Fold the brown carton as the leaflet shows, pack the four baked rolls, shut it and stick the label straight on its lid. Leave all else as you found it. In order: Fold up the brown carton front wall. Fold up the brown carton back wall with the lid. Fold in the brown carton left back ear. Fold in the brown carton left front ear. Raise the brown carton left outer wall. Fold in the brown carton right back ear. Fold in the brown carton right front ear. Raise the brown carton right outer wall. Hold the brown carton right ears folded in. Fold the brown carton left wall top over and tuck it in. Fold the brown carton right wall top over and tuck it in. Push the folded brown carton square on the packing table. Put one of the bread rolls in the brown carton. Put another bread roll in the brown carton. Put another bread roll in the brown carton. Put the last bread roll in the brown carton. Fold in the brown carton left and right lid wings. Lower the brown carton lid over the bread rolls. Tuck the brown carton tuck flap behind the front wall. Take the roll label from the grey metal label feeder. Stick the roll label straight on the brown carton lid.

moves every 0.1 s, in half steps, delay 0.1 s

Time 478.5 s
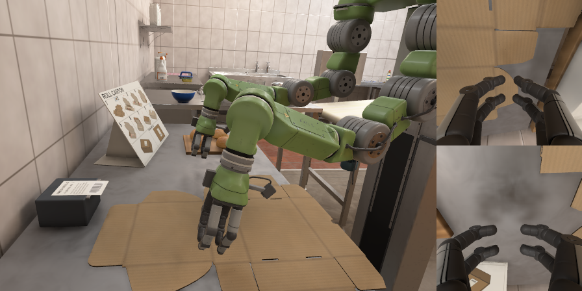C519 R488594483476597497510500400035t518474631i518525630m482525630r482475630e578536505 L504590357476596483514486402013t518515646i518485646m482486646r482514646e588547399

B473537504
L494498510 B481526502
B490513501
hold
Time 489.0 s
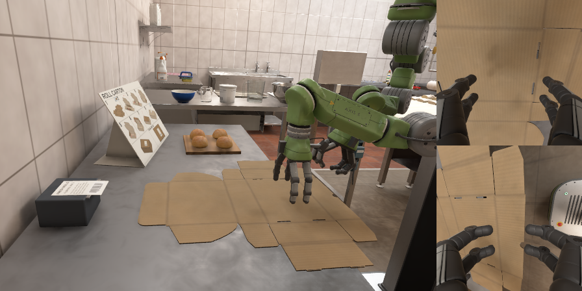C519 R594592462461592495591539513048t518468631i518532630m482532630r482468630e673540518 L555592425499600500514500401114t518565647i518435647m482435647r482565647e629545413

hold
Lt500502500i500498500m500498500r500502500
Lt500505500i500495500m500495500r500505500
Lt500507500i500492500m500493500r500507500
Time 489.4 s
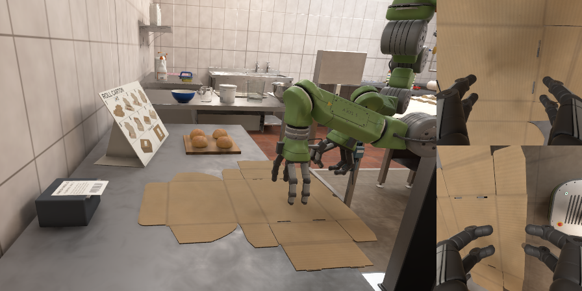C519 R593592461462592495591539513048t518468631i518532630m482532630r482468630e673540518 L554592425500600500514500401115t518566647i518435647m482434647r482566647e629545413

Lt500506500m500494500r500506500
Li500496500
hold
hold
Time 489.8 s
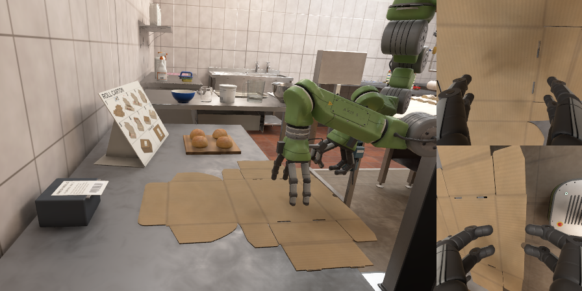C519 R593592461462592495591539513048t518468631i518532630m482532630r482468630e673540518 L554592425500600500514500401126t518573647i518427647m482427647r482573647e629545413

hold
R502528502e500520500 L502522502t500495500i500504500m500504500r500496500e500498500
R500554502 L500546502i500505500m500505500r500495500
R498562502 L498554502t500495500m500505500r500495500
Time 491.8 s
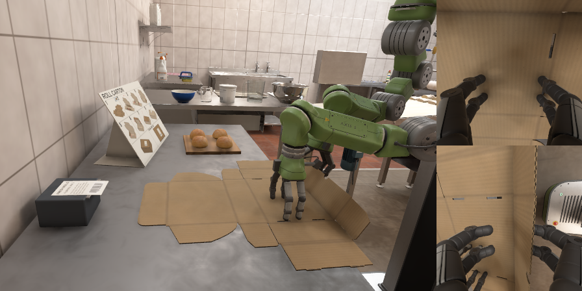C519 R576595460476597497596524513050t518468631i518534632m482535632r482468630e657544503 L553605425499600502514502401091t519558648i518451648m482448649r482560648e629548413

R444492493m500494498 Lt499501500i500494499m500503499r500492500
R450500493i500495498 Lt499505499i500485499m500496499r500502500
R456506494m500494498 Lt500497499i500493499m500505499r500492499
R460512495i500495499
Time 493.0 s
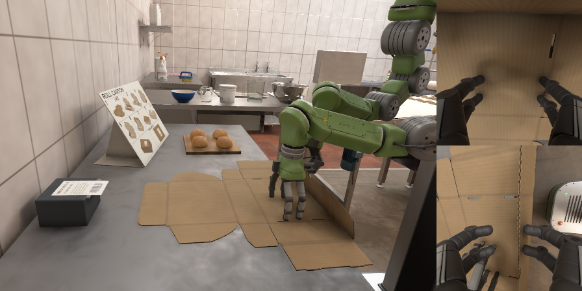C519 R570593459476597496596525513044t518468631i518529630m482528629r482468630e649543499 L553605425500600501514501401092t519558646i518450646m482444646r482560646e628548413

R549514509m500501501
R549518509m500502501
R548518506m500502501
R528512504i500501500m500502500
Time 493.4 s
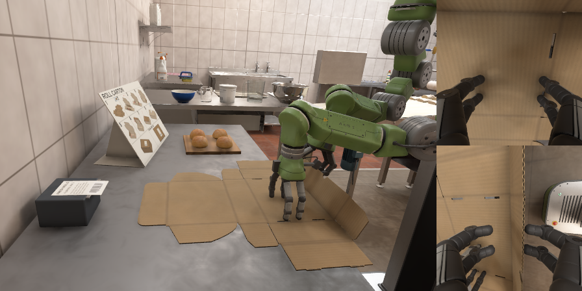C519 R579595460476597497596525513047t518468631i518531631m482529630r482468630e658544504 L553605425500600501514501401092t519558646i518450646m482444646r482560646e628548413

R508506503m500502500
hold
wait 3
R496502499
R494504501
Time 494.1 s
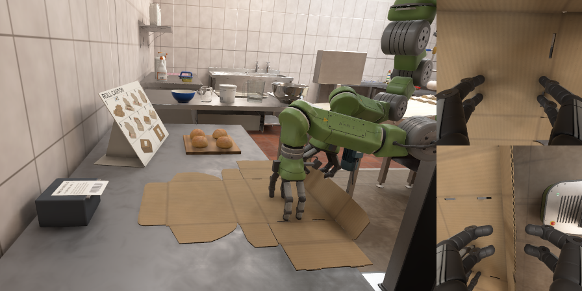C519 R583597461476597497596524513048t518468631i518532631m482532631r482468630e661545506 L553605425500600501514501401092t519558646i518450646m482444646r482560646e628548413

hold
hold
Ri500499500m500499500 L508528503
R498502500t500504500i500495500m500495500r500505500 L506508497t500494501i500499501m500507501r500488501
L503486490t500489501i500507502m500515501r500481501
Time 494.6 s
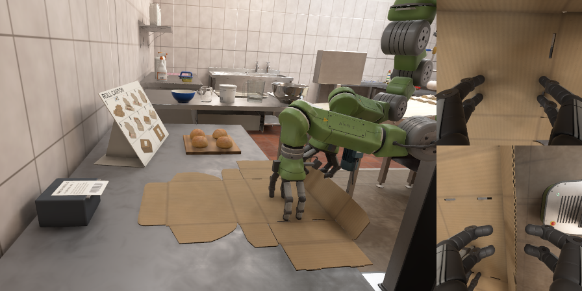C519 R583597461476597497596524513048t518468631i518532631m482532631r482468630e661545506 L553605425500600501514501401092t519558646i518450646m482444646r482560646e628548413

Ri500495500m500495500r500505500 L500464488t500485500i500518500m500522500r500474500
Rt500505500i500495500m500495500r500505500 L496444485t500485499i500520499m500522499r500476499
R506498501i500495500m500495500r500505500 L496442481500498502500t500486499i500518498m500518498r500481498
Rt500504500i500495500m500495500r500505500 L496454481t500508500i500496496m500495496r500505496
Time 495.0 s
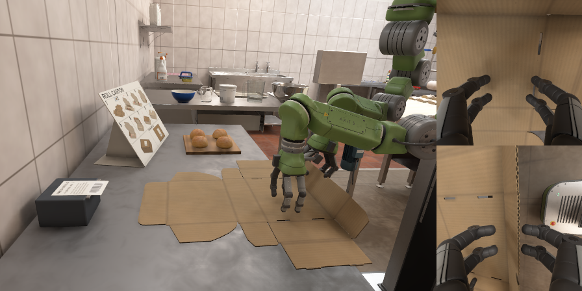C519 R582598461476597497596524513037t518473631i518526630m482526631r482474630e661545506 L552599422500600501514500401064t519542647i518463647m482464647r482536647e628546412

R502502500500498500500i500495500m500495500r500505500 L497478490t500507500i500497488m500496488r500504488
Rt500502500i500495500m500495500r500505500 L498496498500500500500t500501494i500499485m500498485r500503485
Rt500503500i500495500m500495500r500505500 Lt500490489i500499493m500498493r500502493
Rt500504500i500495500m500495500r500505500 Lt500488486i500501495m500501495r500499495
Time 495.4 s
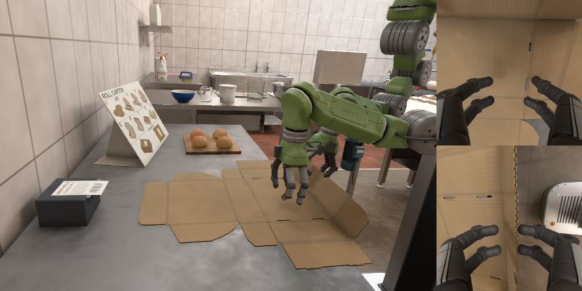C519 R582598461476597496596524514027t518477631i518520630m482520631r482480630e661545506 L551593420500600501515501401061t519544645i518467636m482467636r482533636e627543412

Rt500504500i500495500m500495500r500505500 Lt500490495i500504499m500504499r500496499
Rt500504500i500495500m500495500r500505500 Lt500504504i500501499m500501499r500499499
Rt500504500i500495500m500495500r500505500 Lt500503501i500500499m500500499r500500499
Rt500504500i500495500m500495500r500505500 Lt500499494i500498500m500498500r500501500
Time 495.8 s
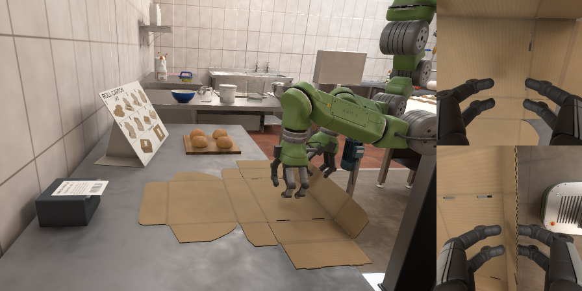C519 R582598461476597496596524514017t518482631i518515631m482515631r482485630e661545506 L551593420500600501515501401048t519533637i518469632m482469632r482531632e627543412

R502498500t500504500i500495500m500495500r500505500 L502498498t500494496i500505498m500505498r500495498
R506496501t500505500i500495500m500495500r500505500 L504492499t500498497i500500499m500500499r500500499
R510494501t500505500i500495500m500494500r500505501 L501484490501498504500m500499500r500501500
Rt500505499i500495499m500495499r500505500 L488476468505494509500t500501498m500497500r500503500
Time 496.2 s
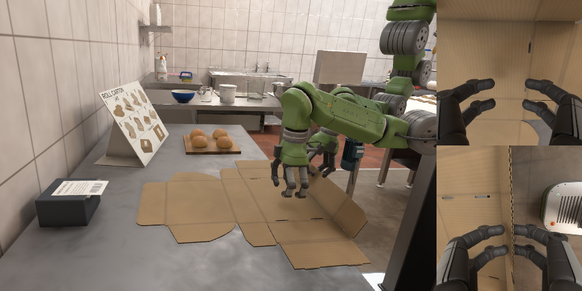C519 R583597461476597496596524514006t518487631i518509631m482509631r482491630e661545506 L552592420500600501515501401045t519531633i518470631m482471631r482529631e627543412

Rt500505499i500500499m500500499r500500499 L475472448509490511500
R502500500t500505500 L466474439510488515500t500500499
Rt500500499i500497498m500496498r500504498 L462480434512488518500
Rt500502498i500490495m500490495r500508496 L462482434512488518500
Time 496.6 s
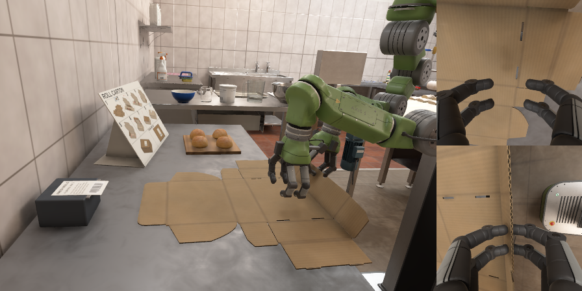C519 R584597461476597496596524514001t518492631i518509632m482509632r482491631e662545507 L546587411491599506521508403048t519532631i518468631m482468631r482532631e627543407

Rt500504496i500486492m500485492r500512494 L462482434512488518500
R504500501t500507496i500485491m500485491r500514492 L464482435512486518500
Ri500487492 L464484437512486518500
R504502503 L460486438514486518500
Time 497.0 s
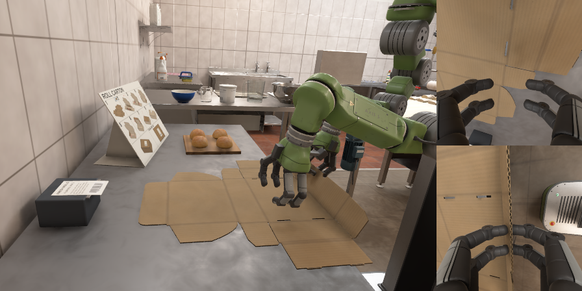C519 R584597461476597496596524514000t518492630i518507631m482507631r482492631e662545507 L537584396478597514528520406048t519532631i518468631m482468631r482532631e625542399

L453494441515484520500
L446502450519480521500
R502500502500500500500 L441512462521476521500
R502488502 L437524473526474520500
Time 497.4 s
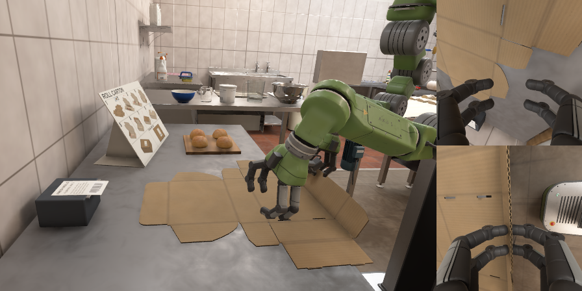C519 R584597461476597496596525514000t518492630i518507631m482507631r482492630e662545507 L528582385465592520534533412048t519532631i518468631m482468631r482532631e622541392

R500468502500500502500 L436530483526474520500
R494440499499500504500 L435534489528474520500
R490420499499500506500e487490492 L436536494528474520500e489498490
R488406498499500508500m500488492r500515491 L436536496528474520500
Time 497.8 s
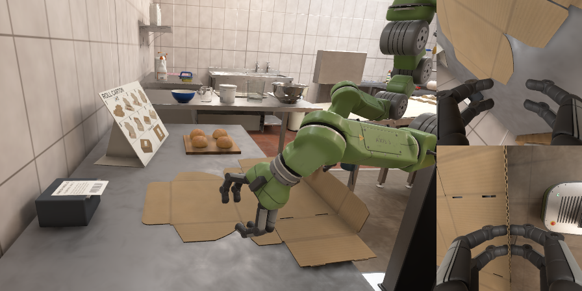C519 R583592462474597496596526514000t518492630i518506631m482506631r482492631e662543507 L514587380449581529544553427048t519532631i518468631m482468631r482532631e618540387

R488400498499500508500 L444532497524476517500
R490404499499500508500 L468516498513486510500
R492418501499500506500 L491508507503496504500
R496440501499500504500 L497512522
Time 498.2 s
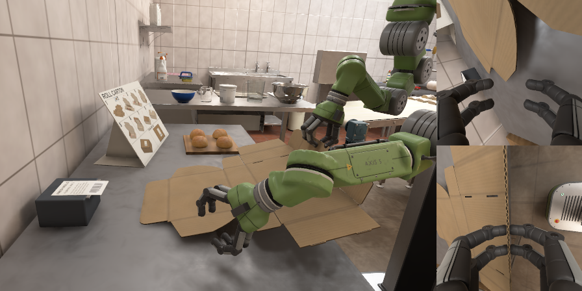C519 R580570461468595495594532514000t518492630i518506631m482506631r482492631e660538505 L500594378434568533547571447048t519532631i518468631m482468631r482532631e612538384

R498464502499500504500 L495520536
R500484500 L491518541
R500494500 L490514543
L492506545
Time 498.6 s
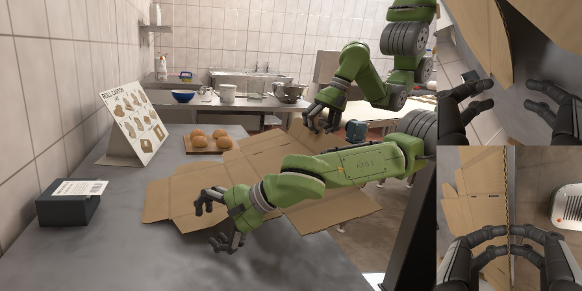C519 R579562461466594495593534514000t518492630i518506631m482506631r482492631e658535504 L499597383434567533547571448048t519532631i518468631m482468631r482532631e611539387

L494502548
L494498548
Ri500489494r500515490 L494498542
L497498524
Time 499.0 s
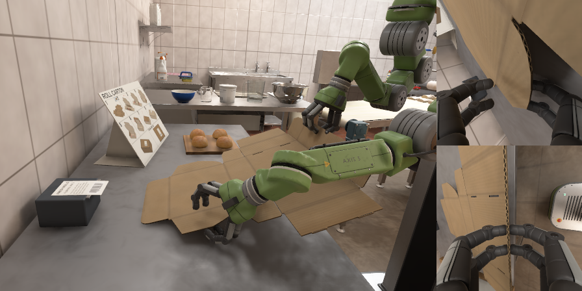C519 R579561461466594495593534514000t518492630i518506631m482506631r482492631e658535504 L496599393434567533547571447048t519532631i518468631m482468631r482532631e611539391

hold
hold
hold
hold
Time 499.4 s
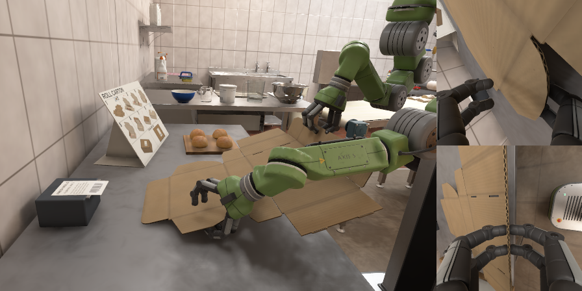C519 R579561461466594495593534514000t518492630i518506631m482507631r482492631e658535504 L495599396434567533547571448048t519532631i518468631m482468631r482532631e610539393

L504496501
R506496503
Re480540485
Rt500507495m500488493r500515489
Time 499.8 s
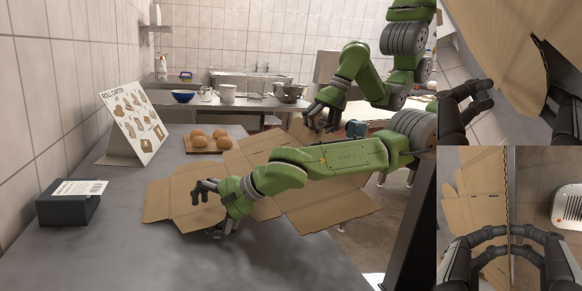C519 R579561461466594495593535514000t518492630i518506631m482507631r482492631e658535504 L495599396434567533547571448048t519532631i518468631m482468631r482532631e611539393

hold
hold
R504512501500500498500e494518497 Le498496500
R506528501e494532497 Le498494500
R508552501501500496500e500544500 Le498494500
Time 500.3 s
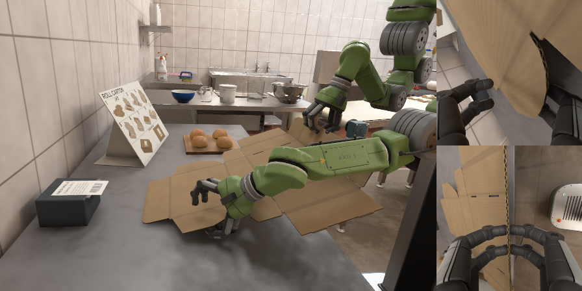C519 R580562461467594495593534514000t518492630i518506631m482507631r482492631e658537504 L495599396434567533547571448048t519532631i518468631m482468631r482532631e611539393

R512574502501500494500
R514590504501500492500 L502496502496504501500r500499500
R516596504501500492500 L500496502491508505500
R516592502501500492500 L499496504489512505500
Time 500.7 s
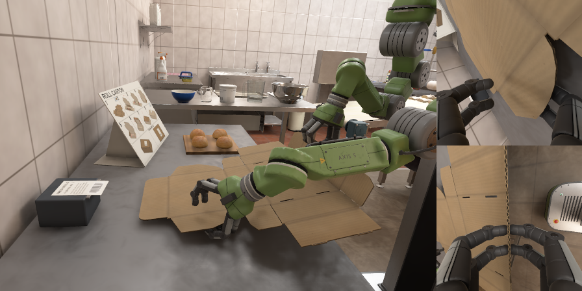C519 R581577461471595495594530514000t518492630i518506631m482507631r482492631e659546505 L495599396434567533546571446048t519532631i518468631m482468631r482533631e610539393

R514582502501498494500 L500496502489512505500
R510560503501498496500r500516488 L500498502489512505500
R508538503500500498500 L502500502489510505500r500498500
R506516501 L502496502494506503500r500498499
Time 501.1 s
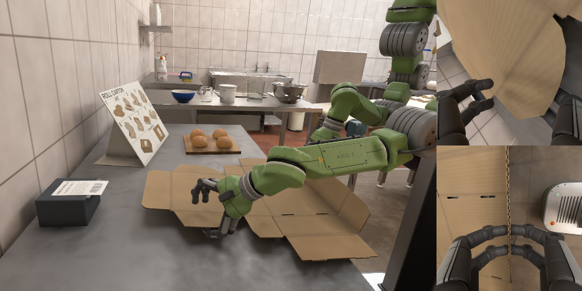C519 R584595462475597496596525514000t518493630i518507631m482507631r482492630e662551507 L495599397434568533538568437048t519532631i518468631m482468631r482533631e610538393

R504504501
hold
hold
Rt500503498i500494497m500494497r500509494
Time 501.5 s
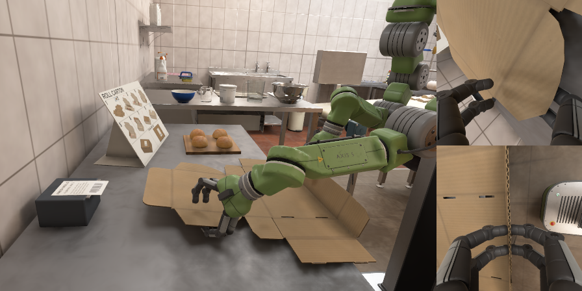C519 R584597462475597496596525514000t518493630i518507631m482507631r482492630e662552507 L495599397434568533536567434048t519532631i518468631m482468631r482532630e610538393

Rt500500501i500499500m500499500r500501500
Rt500499500i500501500m500501500r500499500
Rt500498500i500502500m500501500r500498500
Rt500498499i500502499m500502499r500498499
Rt500497499i500502499m500502499r500497499
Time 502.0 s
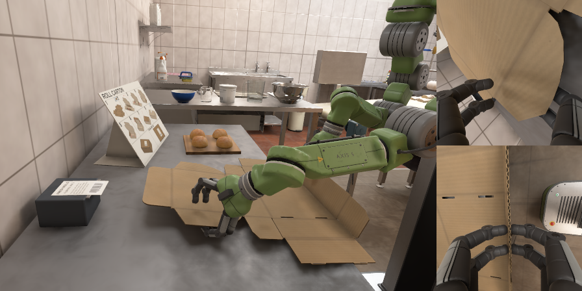C519 R584597462476597496596525514001t518491631i518508632m482508632r482491631e662552507 L495599397434568533536567434048t519532631i518468631m482468631r482532630e609538393

Rt500492500i500509500m500510499r500492500
Ri500509500m500510500r500492501
Rt500494501
Rm500503500r500497500
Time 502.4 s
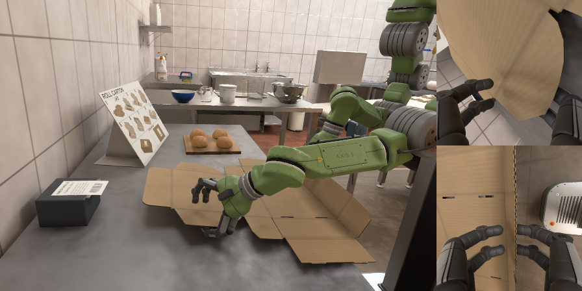C519 R584597462476597496596525514017t518483630i518517631m482517631r482484631e662552507 L495599397434568533536567434048t519532631i518468631m482468631r482532630e609538393

hold
hold
Lr500500501
hold
R508490501
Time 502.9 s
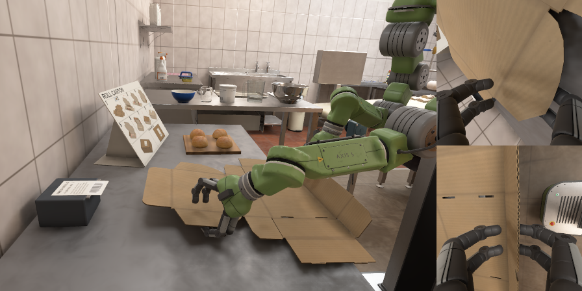C519 R584597462476597496596525514021t518481631i518519631m482519631r482482631e662552507 L495599397434568533536567434048t519532631i518468631m482468631r482532631e610538393

R520470505502500498500
R529456506 Lr500499499
R531452506
R508458503500500502500
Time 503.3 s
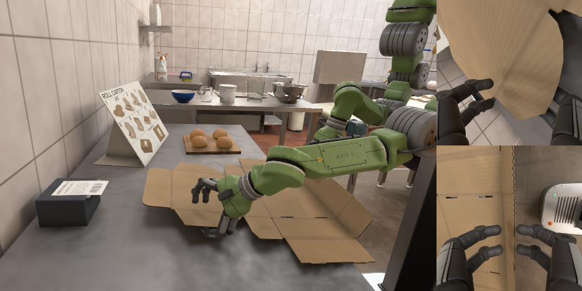C519 R587593462476597497596524514021t518481631i518519631m482519631r482482631e664550508 L495599397434568533536567434048t519532631i518468631m482468631r482532631e610538393

R464472499499498506500
R430486499499500510500
R413494499498500512500
R410500496498500514500
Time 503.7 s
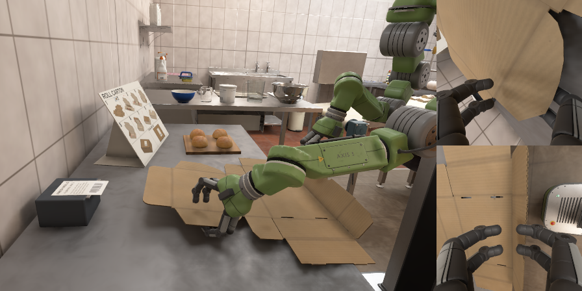C519 R584586462473596496595527515021t518481631i518518631m482519631r482482631e660549505 L495599397434568533536567434048t519532631i518468631m482468631r482532631e609538393

R410500496498500514500
R416508497498500514500
R426522498498500516500
R442540498496500518500
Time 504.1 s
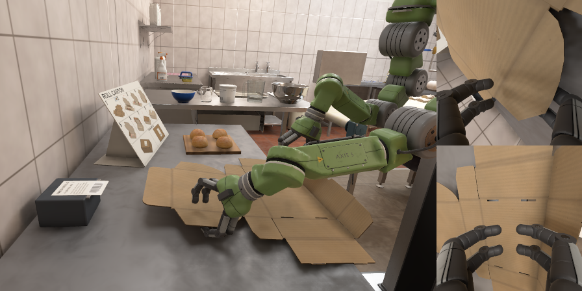C519 R564586462465594495592535514021t518481631i518518631m482519631r482482631e650551500 L495599397434568533536567434048t519532631i518468631m482468631r482532631e610538393

R464556497496500518500
R478566497498500516500
R486566498498500514500 Lr500500499
R492558499498500512500
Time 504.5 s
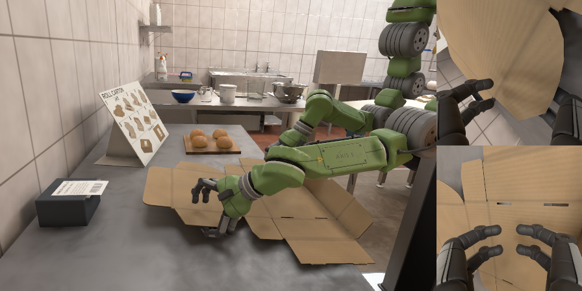C519 R552597461454589494588546514021t518481631i518518631m482519631r482482631e648556499 L495599397434568533536567434048t519532631i518468631m482468631r482532631e610538393

R496542499
R500532500 L504490503489512505500
R504534501 L507474505470534512500
R504536503 L509460505457550517500r500499500
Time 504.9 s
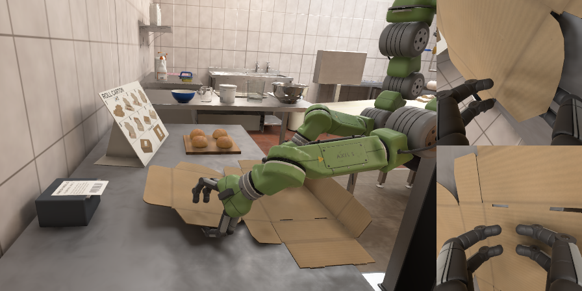C519 R550605460450586493585551513020t518481631i518517630m482517630r482482631e650558500 L495598397435568533533565431048t519532631i518468631m482468631r482533630e610538393

R504536503 L511456506453556518500r500498500
Ri500505503m500505503 L514456504453558516500
R502532502500500502500i500506504m500507504 L520454505456558514500
Ri500507504m500508505 L526450501456560512500r500496499
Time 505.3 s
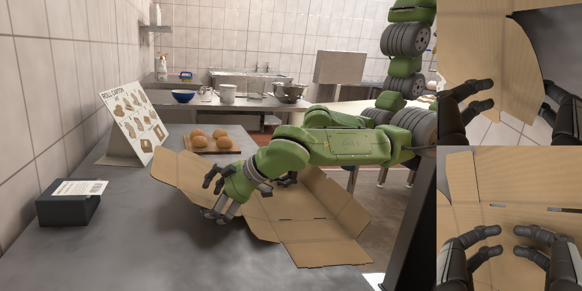C519 R550606461451587493586550514017t518481631i518514628m482513628r482482631e649558500 L499589398439571535493540408048t519532631i518468631m482468631r482534631e611539393

R502532502i500508505m500509505 L532448500456560512500
Ri500509505m500510505 L542446500458560511500r500496499
Rm500510505 L554442501459560509500r500496499
Ri500509505m500511505 L564444502461556507500
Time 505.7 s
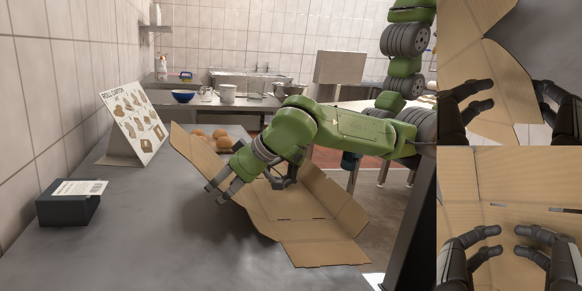C519 R550606460451587493586549514018t518481631i518515629m482514629r482482631e649558500 L506579398448577536450507413048t519532631i518468631m482468631r482533631e613539393

Ri500509505m500512505 L570450503461552505500r500496499
Ri500509505m500512505 L574458504464546501500
Ri500509505m500512505 L578464506466538499500
Ri500509505m500512505 L582472507468532498500
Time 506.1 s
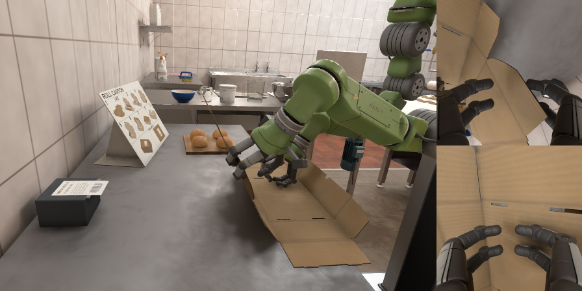C519 R550605460451587493586549514020t518481631i518517630m482515630r482482631e649558499 L519569398456584532425485436048t519532631i518468631m482468631r482532631e619540395

Rm500513505 L584480507469530494500
Ri500509505 L584488507469530492500
L586494509469526492500
Rm500513504 L586500509471520490500r500498500
